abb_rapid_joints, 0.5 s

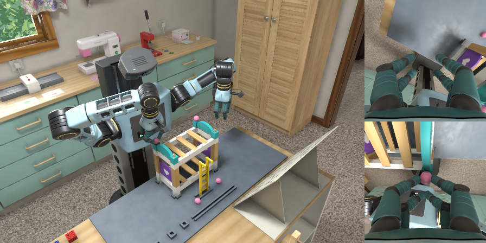R joints 149 39 -109 103 -27 100 -27, 312 -112 249, -23 13 -97, -1 -99 -13, 15, tips 19 -14 130, 19 17 130, -19 4 131, -19 -6 131. L joints 141 65 -103 116 -55 110 -6, 346 258 200, 0 0 -100, 49 -87 0, 38, tips 19 27 131, 19 -27 131, -19 -27 131, -19 27 131. Torso joints 446. Base. Camera 1069 -591 923, -63 53 -57, 66 75 -4
T_ROB_R: MoveAbsJ [148.7,39.0,-109.2,102.6,-27.5,100.2,-27.0], vmax, fine, tool0;
T_ROB_R: g_MoveTo 15.3;
T_ROB_R: Set_thumb [18.6,-14.3,129.7];
T_ROB_R: Set_index [18.6,17.2,129.6];
T_ROB_R: Set_middle [-18.6,3.8,131.2];
T_ROB_R: Set_ring [-18.6,-5.7,131.0];
T_ROB_L: MoveAbsJ [140.9,64.7,-102.9,115.6,-55.2,110.4,-5.7], vmax, fine, tool0;
T_ROB_L: g_MoveTo 38.1;
T_ROB_L: Set_thumb [18.6,27.2,131.1];
T_ROB_L: Set_index [18.6,-27.1,130.9];
T_ROB_L: Set_middle [-18.6,-26.8,131.3];
T_ROB_L: Set_ring [-18.6,26.8,131.4];
Set_torso [446.0];
Set_base [0.0,0.0,0.0];

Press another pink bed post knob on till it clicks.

T_ROB_R: MoveAbsJ [148.6,39.0,-109.1,102.5,-27.2,100.4,-27.1], vmax, fine, tool0;
T_ROB_R: g_MoveTo 11.8;
T_ROB_R: Set_thumb [18.7,-15.4,129.7];
T_ROB_R: Set_index [18.6,18.3,129.6];
T_ROB_R: Set_middle [-18.6,4.9,131.2];
T_ROB_R: Set_ring [-18.6,-6.8,131.0];
T_ROB_L: MoveAbsJ [138.9,56.2,-101.4,105.2,-51.0,109.5,-7.8], vmax, fine, tool0;
T_ROB_L: g_MoveTo 49.9;
T_ROB_L: Set_thumb [18.6,33.2,131.1];
T_ROB_L: Set_index [18.6,-33.1,130.9];
T_ROB_L: Set_middle [-18.6,-33.8,131.3];
T_ROB_L: Set_ring [-18.6,33.8,131.4];
Set_base [0.2,0.1,0.0];
